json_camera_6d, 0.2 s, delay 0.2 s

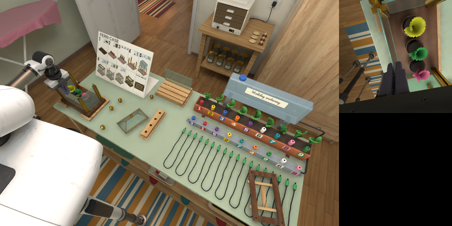R -577 -118 988, -1 56 83, 50 -72 49, 2. Base. Camera 916, 1 -56 -83
{"arm": {"position": [-0.577, -0.118, 0.988], "rotation": [-0.867, -0.418, 0.271, 0.498, -0.716, 0.490], "gripper": 0.002}, "base": [0.000, 0.000, 0.000]}

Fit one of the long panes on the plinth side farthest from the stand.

{"arm": {"position": [-0.577, -0.115, 0.993], "rotation": [-0.867, -0.418, 0.272, 0.499, -0.716, 0.489], "gripper": 0.024}, "base": [0.000, 0.000, 0.000]}
